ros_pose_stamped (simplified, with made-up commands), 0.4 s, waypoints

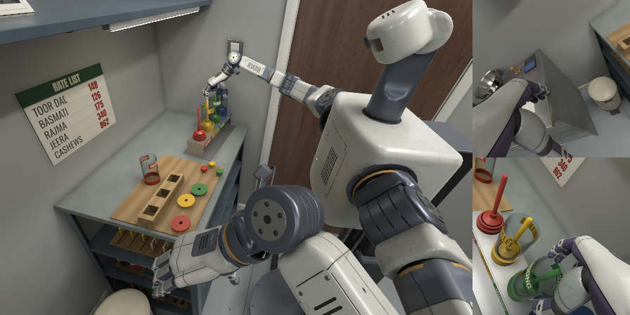R 525 -667 1076, 0 0 -100, 95 30 0, 73, tips 15 2 125, 24 91 125, 6 91 126, -10 40 66, -21 39 59. L 399 310 1185, 0 0 -100, -100 0 0, 96, tips 15 12 123, 21 -106 124, 4 -106 125, -13 -107 122, -28 -104 102. Base. Camera 350 499 1589, 2 -79 -61, -99 -9 7
right_pose: {position: {x: 0.5249, y: -0.6666, z: 1.0757}, orientation: {x: -0.590, y: -0.808, z: -0.001, w: 0.002}}
right_gripper: {position: 0.0734}
right_thumb: {thumb_x: 0.0146, thumb_y: 0.0022, thumb_z: 0.1245}
right_index: {index_x: 0.0237, index_y: 0.0906, index_z: 0.1254}
right_middle: {middle_x: 0.0058, middle_y: 0.0906, middle_z: 0.1256}
right_ring: {ring_x: -0.0100, ring_y: 0.0404, ring_z: 0.0659}
right_little: {little_x: -0.0211, little_y: 0.0389, little_z: 0.0593}
left_pose: {position: {x: 0.3993, y: 0.3098, z: 1.1853}, orientation: {x: -0.708, y: 0.707, z: 0.000, w: 0.000}}
left_gripper: {position: 0.0960}
left_thumb: {thumb_x: 0.0150, thumb_y: 0.0120, thumb_z: 0.1231}
left_index: {index_x: 0.0211, index_y: -0.1056, index_z: 0.1242}
left_middle: {middle_x: 0.0040, middle_y: -0.1062, middle_z: 0.1253}
left_ring: {ring_x: -0.0126, ring_y: -0.1069, ring_z: 0.1215}
left_little: {little_x: -0.0282, little_y: -0.1044, little_z: 0.1022}
base: {forward: 0.0000, left: 0.0000, turn_left: 0.000}

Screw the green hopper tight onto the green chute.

right_pose: {position: {x: 0.5258, y: -0.6642, z: 1.0762}, orientation: {x: -0.448, y: -0.894, z: 0.002, w: 0.000}}
right_gripper: {position: 0.0587}
right_thumb: {thumb_x: 0.0147, thumb_y: 0.0092, thumb_z: 0.1245}
right_index: {index_x: 0.0237, index_y: 0.0818, index_z: 0.1254}
right_middle: {middle_x: 0.0068, middle_y: 0.0819, middle_z: 0.1256}
right_ring: {ring_x: -0.0100, ring_y: 0.0405, ring_z: 0.0662}
right_little: {little_x: -0.0208, little_y: 0.0388, little_z: 0.0593}
left_pose: {position: {x: 0.3999, y: 0.3101, z: 1.1850}, orientation: {x: -0.707, y: 0.707, z: 0.000, w: 0.000}}
base: {forward: -0.0001, left: -0.0001, turn_left: 0.000}
